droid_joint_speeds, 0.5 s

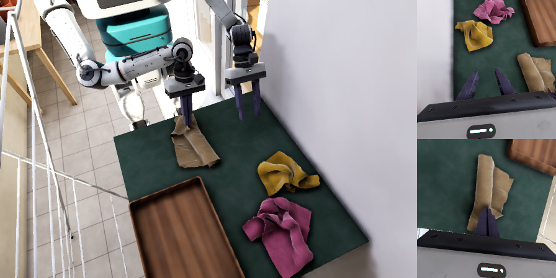R joints 58 -7 -69 80 35 -109 64, 470 56 65, 26 -14 -96, 9 -98 16, 2. L joints 26 30 -16 110 30 -93 28, 559 260 102, 53 -7 -84, 2 -100 9, 50. Torso joints 377. Base. Camera 1050 -75 784, -54 19 -82, 38 92 -3

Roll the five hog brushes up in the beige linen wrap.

[-0.01, 0.04, 0.02, 0.07, 0.01, 0.01, 0.00, 0.98, 0.00, 0.00, 0.00, 0.00, 0.00, 0.00, 0.00, 0.61, 0.000, 0.000, 0.000, 0.000]
